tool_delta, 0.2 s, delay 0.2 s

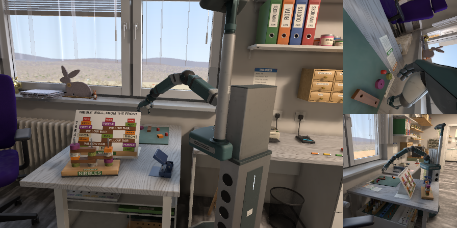R -203 411 1745, 12 85 51, -97 0 23, 57, tips 15 10 124, 24 83 126, 6 83 126. Base. Camera 1341, 1 23 97, 100 -4 0

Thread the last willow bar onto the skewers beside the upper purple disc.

R498494600503499506499t500500500i500500500m500501500
